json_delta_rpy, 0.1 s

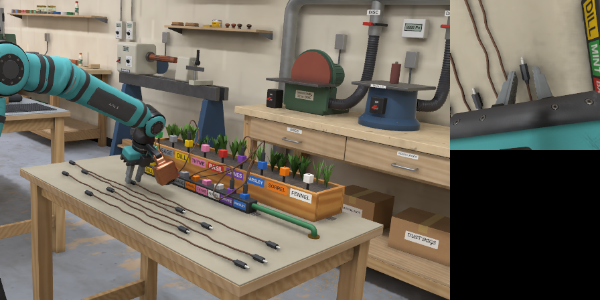R 786 104 21, 8 35 -93, 98 -21 0, 29. Camera -398 -1068 505, 81 55 -22, 57 -82 6

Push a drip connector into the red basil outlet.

{}
